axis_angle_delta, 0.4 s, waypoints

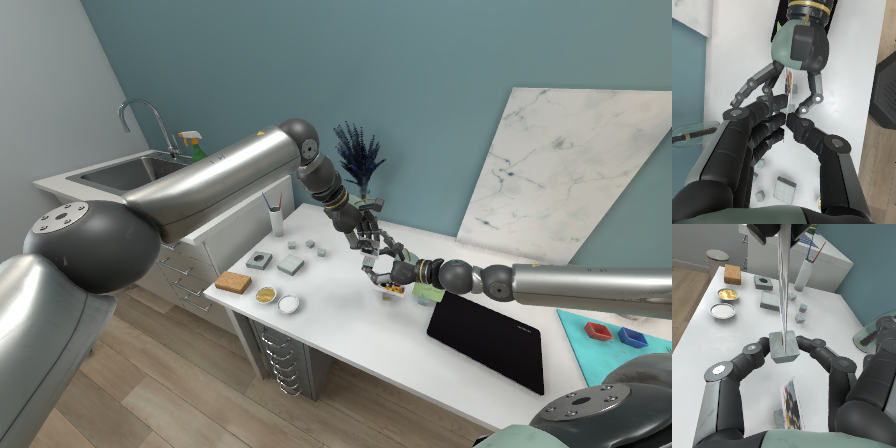R 546 -302 180, 79 49 -36, 60 -72 35, 23, tips 0 -22 144, 23 98 132, 0 19 146, -23 99 132. L 530 -276 285, -6 -54 -84, -68 64 -36, 0, tips 0 10 144, 23 -3 146, 0 -3 146, -23 -3 146. Camera 137 -35 651, 76 -30 -57, -36 -93 0

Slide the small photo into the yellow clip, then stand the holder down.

right position: 0.0 0.0 0.0; gripper: 0.9; thumb: 0.0 1.6 -0.6; index: 0.0 0.0 0.0; middle: 0.0 -2.2 -0.9
left position: 1.0 0.0 -0.3; rotation: -0.17 0.56 -0.81 2.3; thumb: 0.0 -1.4 -0.7; index: 0.0 0.8 -0.4; middle: 0.0 0.8 -0.4; ring: 0.0 0.8 -0.4
